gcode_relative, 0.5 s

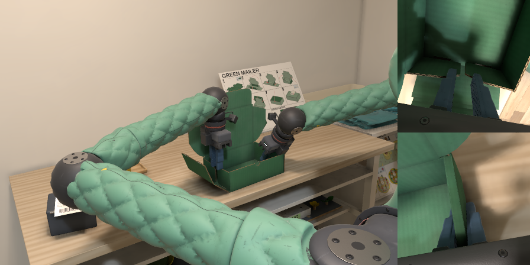R 783 -201 25, 59 2 -81, 4 -100 0, 9. L 757 20 71, 0 0 -100, -100 0 0, 22. Base. Camera -189 614 566, 82 -46 -33, -51 -86 -5

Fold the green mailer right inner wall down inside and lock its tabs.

T1 G91 G1 X-0.6 Y0.4 Z-5.5 A0.0 B0.3 C-0.1 S7.1
T2 G91 G1 X0.0 Y0.0 Z0.0 A0.0 B0.0 C0.0 S23.2
